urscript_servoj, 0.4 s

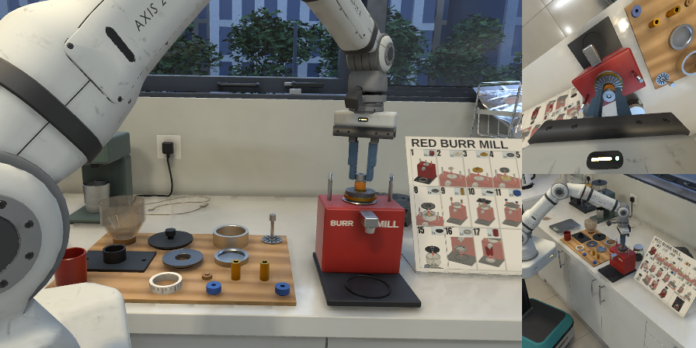R joints -27 39 77 0 64 165, 623 282 1006, 0 0 -100, -67 74 0, 21. Torso joints 496. Base. Camera 154 -308 1158, 39 90 -21, 92 -39 2
servoj([-0.4640, 0.6731, 1.3459, 0.0017, 1.1211, 2.8720])
rq_move(205)
set_torso([0.496])
set_base([0.000, 0.000, 0.0000])

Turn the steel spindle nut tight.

rq_move(169)
set_base([0.000, 0.000, 0.0006])
